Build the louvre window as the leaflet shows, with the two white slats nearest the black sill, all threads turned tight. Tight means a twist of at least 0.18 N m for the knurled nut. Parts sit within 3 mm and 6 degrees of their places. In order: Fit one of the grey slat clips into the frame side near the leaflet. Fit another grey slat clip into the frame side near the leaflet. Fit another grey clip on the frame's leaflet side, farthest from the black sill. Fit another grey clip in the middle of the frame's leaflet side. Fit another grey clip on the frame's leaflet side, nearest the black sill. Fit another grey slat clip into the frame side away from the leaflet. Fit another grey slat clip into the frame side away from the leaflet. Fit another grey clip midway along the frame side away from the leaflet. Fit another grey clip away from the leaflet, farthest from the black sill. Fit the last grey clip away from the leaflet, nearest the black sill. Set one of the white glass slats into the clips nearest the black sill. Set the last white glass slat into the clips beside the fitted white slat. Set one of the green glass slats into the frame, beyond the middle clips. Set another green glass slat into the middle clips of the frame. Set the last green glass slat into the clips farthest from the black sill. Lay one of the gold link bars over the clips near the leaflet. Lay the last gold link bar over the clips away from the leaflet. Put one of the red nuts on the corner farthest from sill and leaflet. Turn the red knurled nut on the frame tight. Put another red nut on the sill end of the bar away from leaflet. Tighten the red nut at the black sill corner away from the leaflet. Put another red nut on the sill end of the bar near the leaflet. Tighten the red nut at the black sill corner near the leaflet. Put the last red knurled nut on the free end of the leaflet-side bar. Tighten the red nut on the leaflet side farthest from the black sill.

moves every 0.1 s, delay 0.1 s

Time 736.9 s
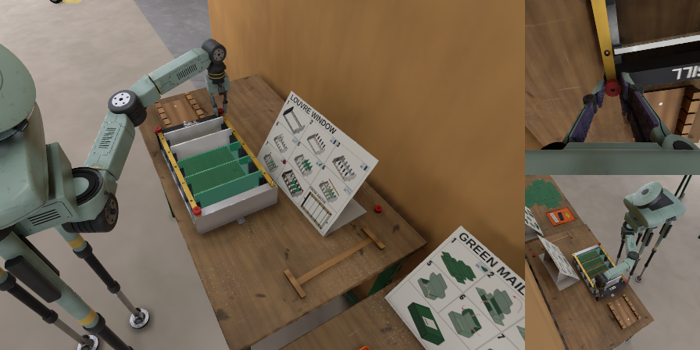C547 R461693520500600500402500480024e394653463

R499499500501561500500
R499499500501557500510
R499499501500535500500
R499499500500509500500
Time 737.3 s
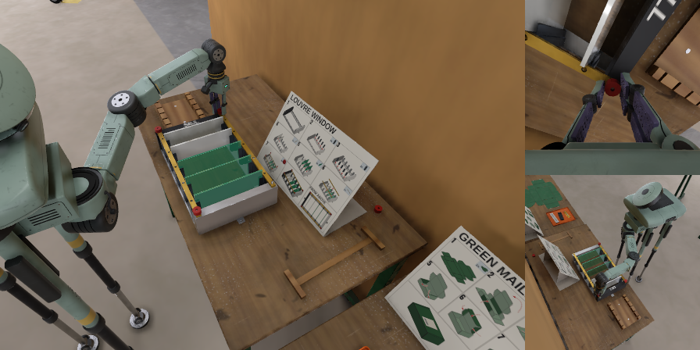C547 R460692520500600501419500559028e394654463

R500500500500477500500
R500500500500453500500
R501500500500441500500
R501500500500440500500
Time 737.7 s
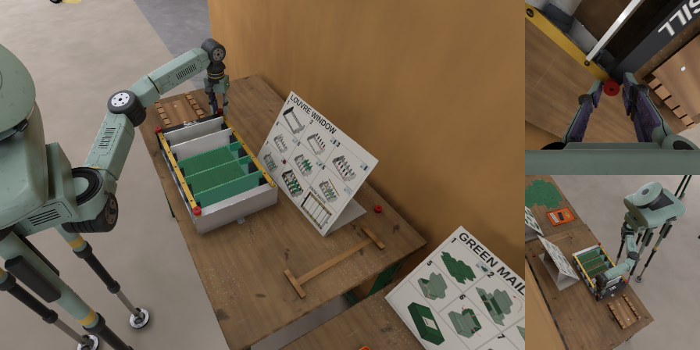C547 R460692520500600500402500521034e394653463

R500500500500440500500
R500500500500439500500
R500500500500439500500
R500500500500439500500
